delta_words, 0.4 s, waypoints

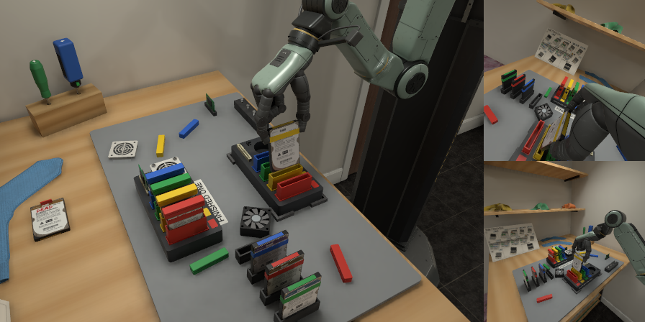R 84 469 644, 11 97 -21, -89 0 -46, 42, tips 19 15 149, 19 98 150, 8 54 76, -13 52 68. Base. Camera 649, 0 65 76, 100 0 0

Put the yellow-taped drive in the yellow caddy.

R right 2 down 10 away 2 tipnear 1 ccw 1 close 15t502521497i502479498m500499500r500499501 B500500500
